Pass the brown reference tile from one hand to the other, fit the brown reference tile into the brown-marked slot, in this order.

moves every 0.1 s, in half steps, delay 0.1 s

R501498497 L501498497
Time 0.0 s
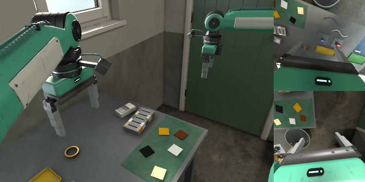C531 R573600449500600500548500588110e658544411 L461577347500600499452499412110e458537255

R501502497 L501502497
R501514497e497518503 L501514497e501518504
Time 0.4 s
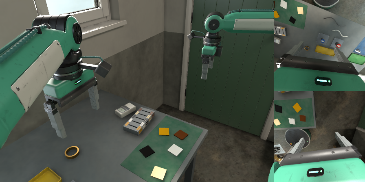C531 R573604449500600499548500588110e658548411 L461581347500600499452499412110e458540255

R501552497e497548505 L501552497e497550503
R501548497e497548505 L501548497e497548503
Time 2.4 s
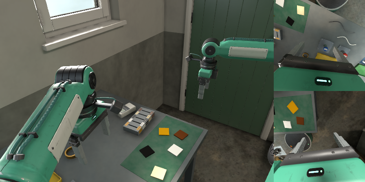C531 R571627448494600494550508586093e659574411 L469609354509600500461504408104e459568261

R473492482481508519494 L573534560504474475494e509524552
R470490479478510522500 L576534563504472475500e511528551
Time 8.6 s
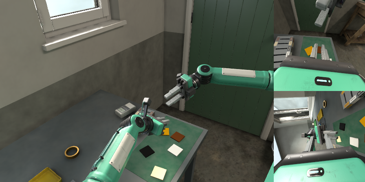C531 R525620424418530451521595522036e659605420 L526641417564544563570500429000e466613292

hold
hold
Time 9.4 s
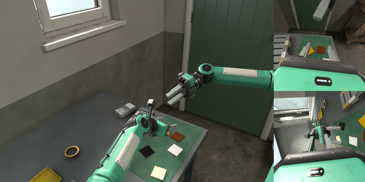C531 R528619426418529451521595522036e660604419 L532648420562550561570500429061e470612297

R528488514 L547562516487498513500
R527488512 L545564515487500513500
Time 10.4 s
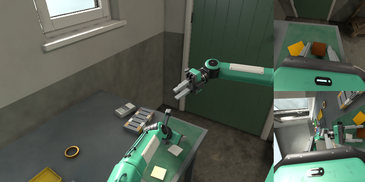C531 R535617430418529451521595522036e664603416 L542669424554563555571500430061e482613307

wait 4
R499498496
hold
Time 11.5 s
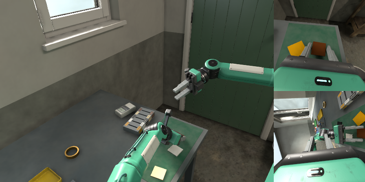C531 R535617430418529451521595522036e664603416 L542669424555563555571500430049e482613307

L501498497500500500490
R499498496 L501490497500500500490
R494500494 L501476497502500499490
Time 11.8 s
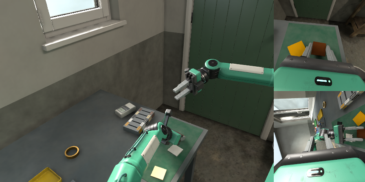C531 R535617430418529451521595522036e664603416 L542669424555563555571500430049e482613307

R485502488 L497450497504500499500
R477504482 L490426495505500496500
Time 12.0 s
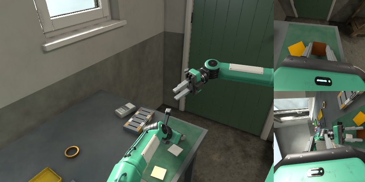C531 R534617429418529451521595522036e663603416 L542666424555563556571500430049e481611307

R472508480 L475412489508500493500
R469510477 L458406482511500488500e461480466
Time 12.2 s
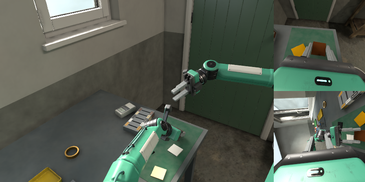C531 R531618428418529451521595522036e662604418 L540658424555561557571500430049e478608304

R467510477 L440412478513500487500e454492456
R465508476e475512519 L427422472513500487500
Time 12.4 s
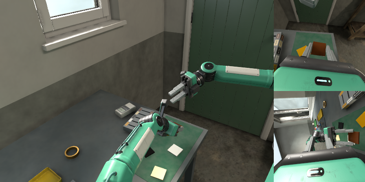C531 R528619425418529451521595522036e660605419 L535649422558556559571500430049e473606299

R465508478e476504516 L420434470513498487500
R467508477e476504516 L418436468513498487500
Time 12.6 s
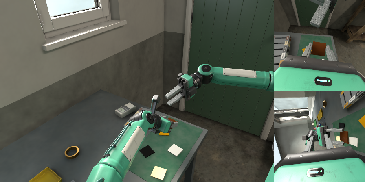C531 R524620423418529451521595522036e657606421 L527641419560551562572500430049e467606293

R469512477 L420442468513500487500
R470508480 L422442469511500490500
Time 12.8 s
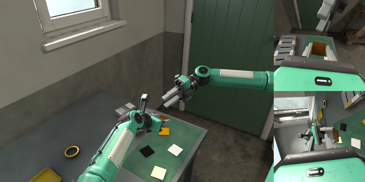C531 R521622421418530451521595522036e655607422 L519635416562545564572500431049e462609288

R475506483 L437454475509500491500
R483504487 L456464481508500493500
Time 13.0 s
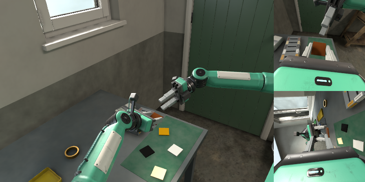C531 R517623419418529451521595522036e653608424 L510629413563540566572500431049e459611283

R491502491 L475480489
L490488495
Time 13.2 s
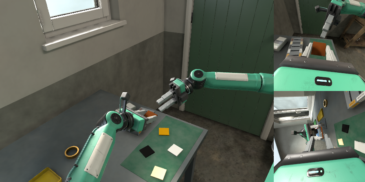C531 R516623418418529451521595522036e652608424 L506626412564537567572500431049e458612282

hold
hold
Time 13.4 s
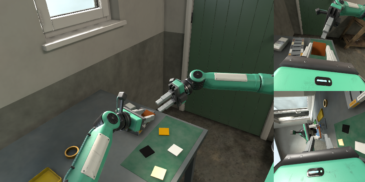C531 R515623418418529451521595522036e652608424 L506626411564537567572500431049e458612282

hold
R496500493
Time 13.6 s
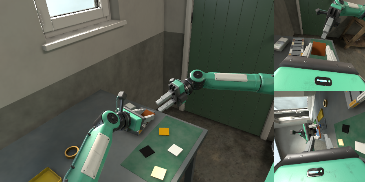C531 R515623418418529451521595522036e652608424 L506626411564537567572500431049e458612282

R489502491500500500496
R478506486
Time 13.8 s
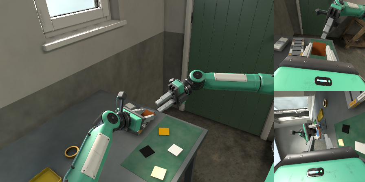C531 R514624417418529451521595522032e651609425 L506626411564537567572500431049e458612282

R471510482500500500495
R467512477
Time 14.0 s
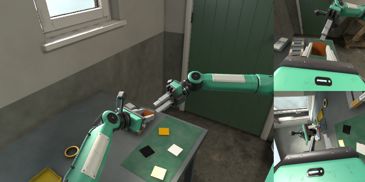C531 R511625416418529451521595522027e648610426 L506626412564537567572500431049e458612282

R470510479502500499495
R477506482
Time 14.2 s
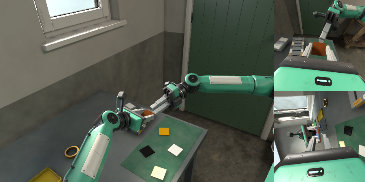C531 R508627414418530451521595522022e645612428 L506626412564537567572500431049e458612282

R485502486
R493500492
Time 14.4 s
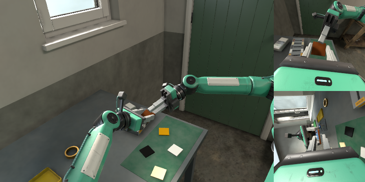C531 R506627413418530451521595522022e644613429 L506626412564537567572500431049e458612282

hold
hold
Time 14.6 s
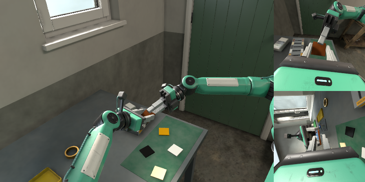C531 R506627412418530451521595522022e644613429 L506626412564537567572500431049e458612282

R498500501
hold
R498500501
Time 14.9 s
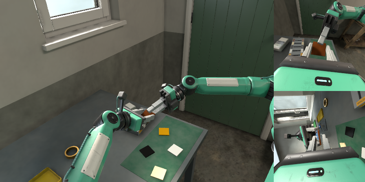C531 R505628413418530451521595522022e643613429 L506626411564537567572500431049e458612282

hold
R501498497500500500478
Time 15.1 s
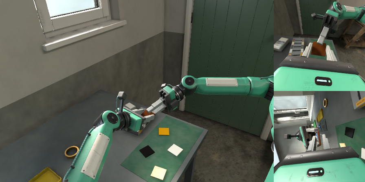C531 R505628413418530451521595522022e643613429 L506626411564537567572500431049e458612282

hold
hold
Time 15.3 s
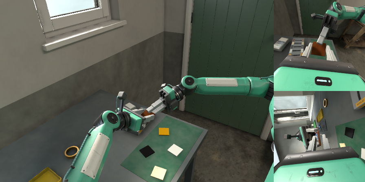C531 R505628413418530451521595522006e643613429 L506626411564537567572500431049e458612282

hold
L501498496502500499523
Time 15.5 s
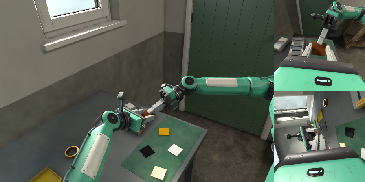C531 R505628413418530451521595522004e643613429 L506626412564537567572500431049e458612282

hold
hold
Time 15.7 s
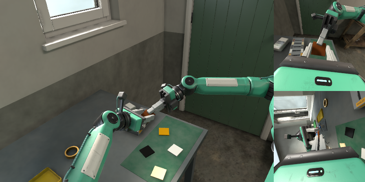C531 R505628413418530451521595522004e643613429 L506626411565536567572500431059e458612281

hold
L498492494
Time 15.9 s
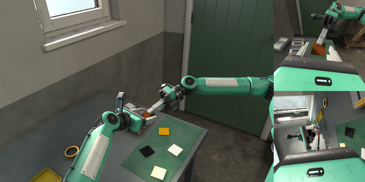C531 R505628413418530451522595522004e643613429 L506626411565536567572500431072e458612281

L492482488
R503496503502500499500 L483470474
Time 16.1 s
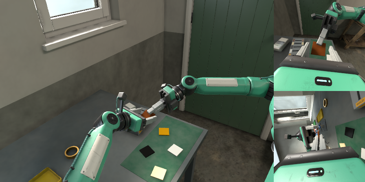C531 R505628413418530451522595522004e643613429 L505625411565536567572500431072e457612281

R509494516506500498500 L475460456
R512494530511498494500 L473460439
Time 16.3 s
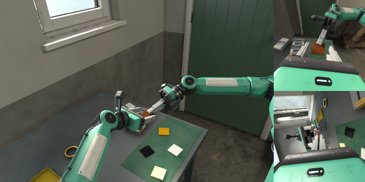C531 R506628414418531452522595523004e644613429 L503622408564536567572500431072e455610277

R507498540520498489500 L478468427
R499504549526498483500 L487482430500500500500
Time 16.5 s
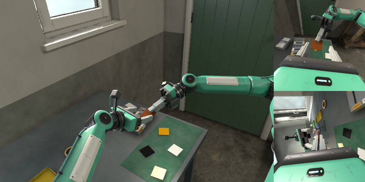C531 R507627418419535452524593528004e643613429 L500618401564536567572500431072e452608270

R495508554530498482500 L493492448e482492458
R496510558532496481500 L498498469
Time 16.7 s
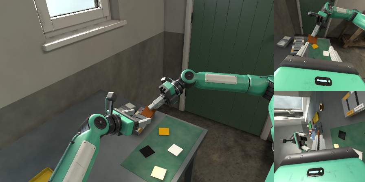C531 R507628423422545456530588537004e640613430 L499617394564536568573500431072e449607264

R496510558534496480500 L501498485
R494510559533498478500
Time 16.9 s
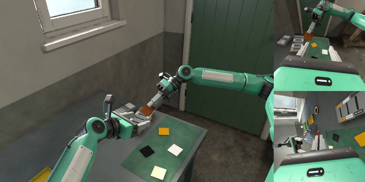C531 R506630430426555460534581547004e636614432 L499616392564536568572500431072e449607263

R494508559531498479500
R494508559531498479500
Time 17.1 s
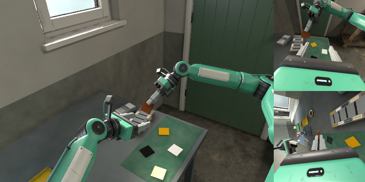C531 R505631436431564466540572557004e631615433 L499617392564536567572500431072e449607263

R496508558534498480500
R496508558534498480500
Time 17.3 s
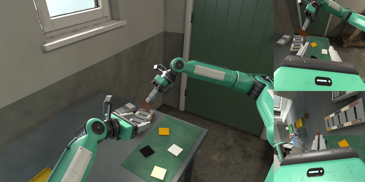C531 R505632443437573473544562565004e626615435 L499617392564536567572500431072e449607263

R496512558534496480500
R494518557531496479500
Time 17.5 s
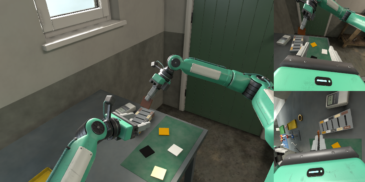C531 R505633449442580482547551572004e622615436 L499617392564536567572500431072e449607263

R495522554531496479500e456494508
R496526552534498480500
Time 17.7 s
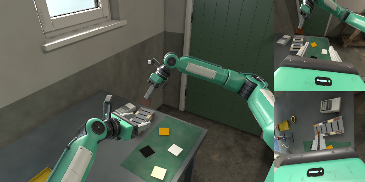C531 R504635455449585489550539577004e617615436 L499617392564536567572500431072e449607263

R499532549534498480500
R499540540532496481500
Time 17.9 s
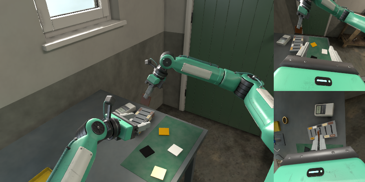C531 R503639461455589500551526582004e614614437 L499617392564536567572500431072e449607263

R500550532532496481500
R500548519527498485500
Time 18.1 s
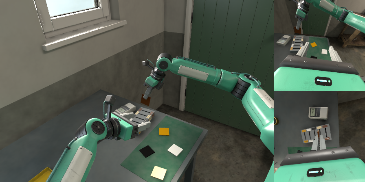C531 R503643465462592509551513585004e612615437 L499617392564536567572500431072e449607263

R503540508518498490500
R502528499
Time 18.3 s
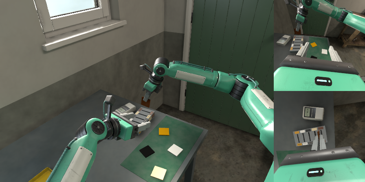C531 R503649467466593517551503586004e611616437 L499617392564536567572500431072e449607263

R501518497504500499500
R501508497
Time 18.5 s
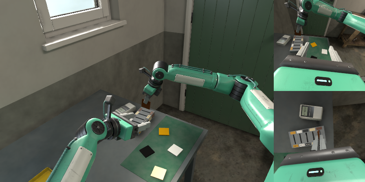C531 R503652467467593519550501586004e611617437 L499617392564536567572500431072e449607263

R501500497500500500500
hold
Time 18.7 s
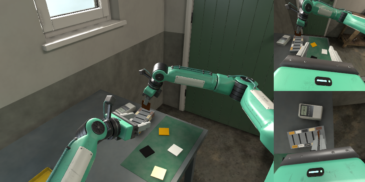C531 R504653467467593519551500586004e612617437 L499617392564536567572500431072e449607263

hold
hold
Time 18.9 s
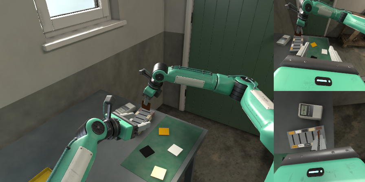C531 R504653467467593519551500586004e612617437 L499617392564536567572500431072e449607263

hold
R499500498
R499504498
R499508498499500498500
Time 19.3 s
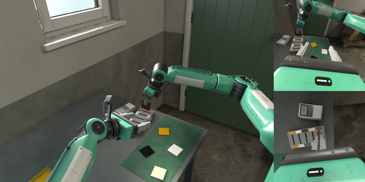C531 R503653467467593519550500586004e611617437 L499617392564536567572500431072e449607263

R499506498
R499506498
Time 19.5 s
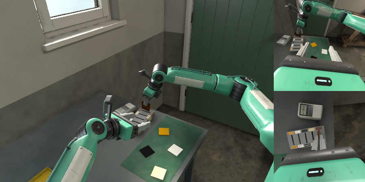C531 R503654467468593518551500586004e611617437 L499617392564536567572500431072e449607263

R499506498
R501508497
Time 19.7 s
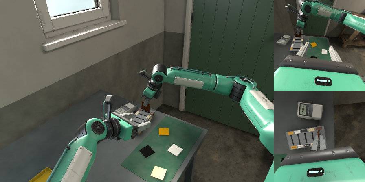C531 R503655468468593518551500586004e611617437 L499617392564536567572500431072e449607263

R501506497
R505504496
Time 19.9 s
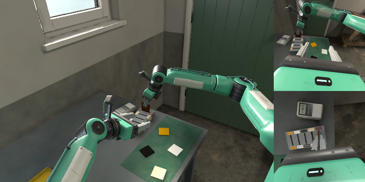C531 R503656468468593518551500586004e611618437 L499617392564536567572500431072e449607263

R505502496
R503502497498500494500
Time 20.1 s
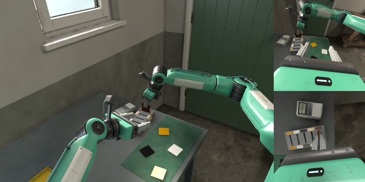C531 R504657467468593518551500586004e612618437 L499617392564536567572500431072e449607263

R497502499494500487500
R496504499492500484500
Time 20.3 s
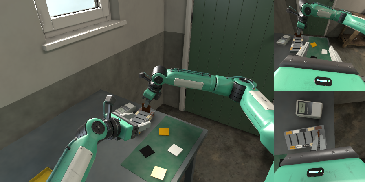C531 R503657467472595516550500586004e609618437 L499617392564536567572500431072e449607263

R497504499493500485500
R497504499
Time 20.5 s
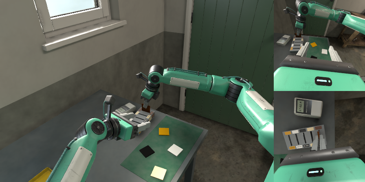C531 R503658468477596514550499586004e605618437 L499617392564536567572500431072e449607263

R499506498
R499508498500500500500
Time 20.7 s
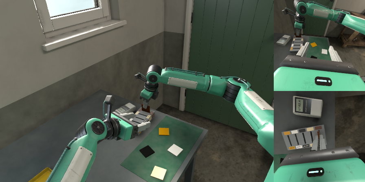C531 R503659468478597513550499586004e604618437 L499617392564536567572500431072e449607263

R499508498
R499508498
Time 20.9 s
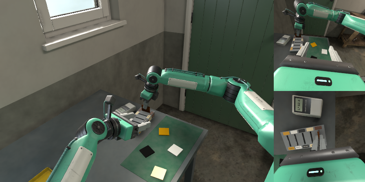C531 R503660468478597513550500586004e604619437 L499617392564536567572500431072e449607263

R501506497
R501506497
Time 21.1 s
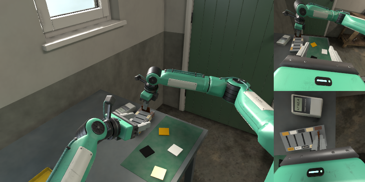C531 R503661468479597513550499586004e604619437 L499617392564536567572500431072e449607263

R501504497
hold
